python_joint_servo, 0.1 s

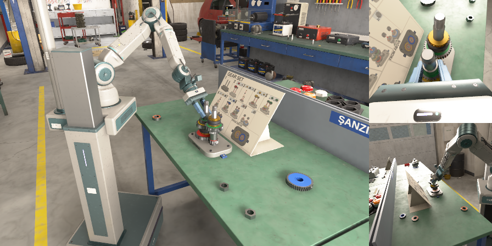R joints 41 50 -61 125 -42 -15 -87, -25 -537 145, -40 -58 -71, -82 57 0, 32. Torso joints 600. Base. Camera -1168 -662 644, 89 17 -43, 18 -98 -2
arm.servo_j([0.722, 0.881, -1.056, 2.175, -0.731, -0.268, -1.527])
arm.gripper.move(0.032)
torso.move(0.600)
base.move(0.000, 0.000, 0.000)

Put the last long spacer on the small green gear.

arm.servo_j([0.722, 0.879, -1.057, 2.177, -0.732, -0.267, -1.527])
arm.gripper.move(0.047)
